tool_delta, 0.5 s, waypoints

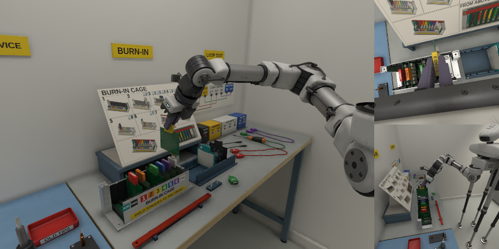R -59 201 651, -42 81 42, 71 0 70, 9. Base. Camera 1311, 0 29 96, 100 -1 0

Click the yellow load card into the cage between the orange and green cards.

R479406528500500500491 B500500500
